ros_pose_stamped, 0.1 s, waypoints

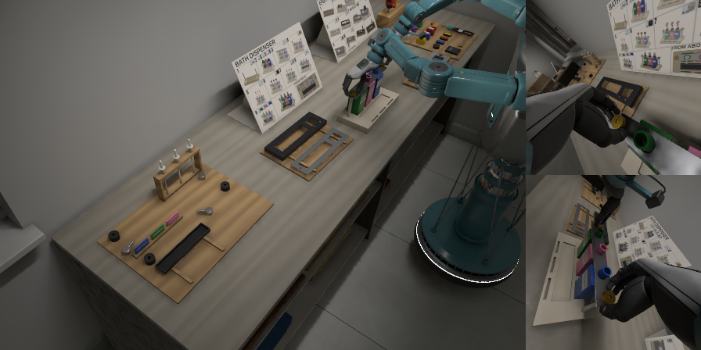R 592 -112 155, 0 0 -100, 75 66 0, 28, tips 15 25 124, 24 68 125, 6 68 125. L 644 132 154, 0 0 -100, -62 -79 0, 27, tips 15 -26 124, 23 -67 125, 7 -68 125. Base. Camera 378 1563 1139, 29 -64 -72, -91 -42 1
right_pose: {position: {x: 0.5922, y: -0.1124, z: 0.1545}, orientation: {x: -0.414, y: -0.910, z: -0.001, w: 0.000}}
right_gripper: {position: 0.0277}
right_thumb: {thumb_x: 0.0148, thumb_y: 0.0253, thumb_z: 0.1242}
right_index: {index_x: 0.0240, index_y: 0.0679, index_z: 0.1252}
right_middle: {middle_x: 0.0063, middle_y: 0.0680, middle_z: 0.1254}
left_pose: {position: {x: 0.6444, y: 0.1319, z: 0.1541}, orientation: {x: 0.946, y: -0.325, z: 0.000, w: 0.001}}
left_gripper: {position: 0.0269}
left_thumb: {thumb_x: 0.0149, thumb_y: -0.0258, thumb_z: 0.1238}
left_index: {index_x: 0.0233, index_y: -0.0675, index_z: 0.1251}
left_middle: {middle_x: 0.0067, middle_y: -0.0678, middle_z: 0.1249}
base: {forward: 0.0000, left: 0.0000, turn_left: 0.000}

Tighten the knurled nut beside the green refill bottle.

right_pose: {position: {x: 0.5914, y: -0.1130, z: 0.1541}, orientation: {x: -0.419, y: -0.908, z: 0.000, w: 0.003}}
right_gripper: {position: 0.0219}
right_thumb: {thumb_x: 0.0148, thumb_y: 0.0303, thumb_z: 0.1242}
right_index: {index_x: 0.0240, index_y: 0.0629, index_z: 0.1252}
right_middle: {middle_x: 0.0063, middle_y: 0.0630, middle_z: 0.1254}
left_pose: {position: {x: 0.6452, y: 0.1316, z: 0.1534}, orientation: {x: 0.943, y: -0.333, z: 0.001, w: 0.000}}
left_gripper: {position: 0.0232}
left_thumb: {thumb_x: 0.0149, thumb_y: -0.0288, thumb_z: 0.1238}
left_index: {index_x: 0.0243, index_y: -0.0635, index_z: 0.1251}
left_middle: {middle_x: 0.0066, middle_y: -0.0638, middle_z: 0.1249}
base: {forward: -0.0001, left: -0.0002, turn_left: 0.000}
